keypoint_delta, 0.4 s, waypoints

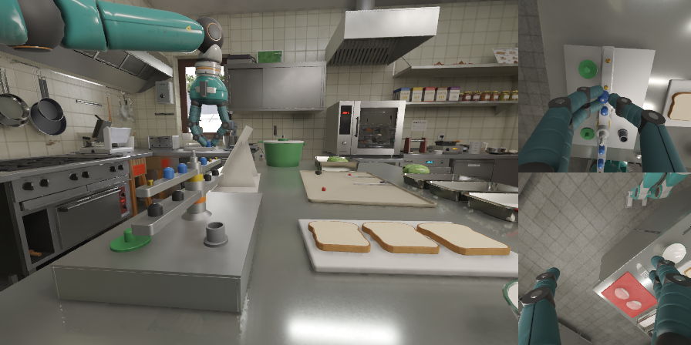R 519 -217 -219, 0 100 0, -71 0 71, 126, tips 0 -75 146, 12 74 147, -12 74 147. L -126 12 539, -4 100 6, 100 5 -8, 6, tips 0 13 145, 12 -10 147, -12 -10 147. Base. Head 45 10. Camera 227, 0 17 98, 100 0 0

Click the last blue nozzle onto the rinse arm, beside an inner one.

R500500500500500500500500500 L503527484491497526502497524t500494497i500505498m500505498 B500500500
